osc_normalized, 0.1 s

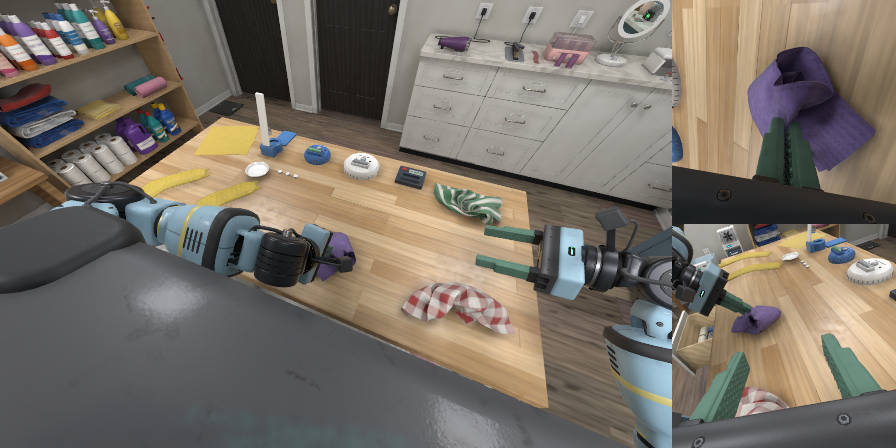R 464 -143 1017, 17 92 -34, 98 -18 -2, 68. L 409 162 898, 63 -7 -78, -77 10 -63, 3. Base. Head 22 52. Camera 139 28 1385, 57 23 -79, 38 -93 0

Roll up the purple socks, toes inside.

[0.000, 0.000, 0.000, 0.000, 0.000, 0.000, -0.24, -0.011, 0.008, -0.016, -0.002, -0.011, 0.022, 0.95, 0.000, 0.000, 0.000, 0.000, 0.000]
